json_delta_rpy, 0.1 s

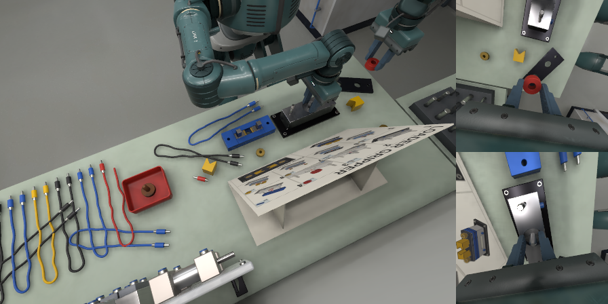R 396 -2 70, 0 1 -100, -100 -1 0, 27. L 382 197 147, 0 0 -100, -100 0 0, 34. Base. Camera 693 -379 667, -39 13 -91, 40 92 -4

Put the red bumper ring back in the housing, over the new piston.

{"right": {"position": {"x": -0.3, "y": 0.2, "z": 0.9}, "grip": 0.28}, "left": {"grip": 0.00}}
